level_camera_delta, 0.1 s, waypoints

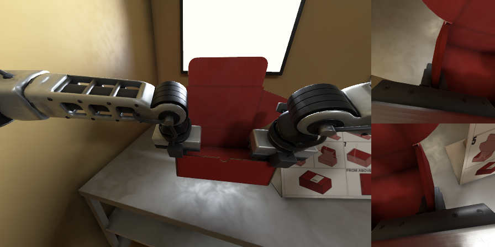R 211 247 272, 7 89 45, 99 0 -14, 9. L -12 248 304, 7 89 45, 99 0 -14, 9. Base. Camera 1256, 0 43 90, 100 0 0

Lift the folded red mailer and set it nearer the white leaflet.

R500500501499501500491 L501500500500501500491 B499500456
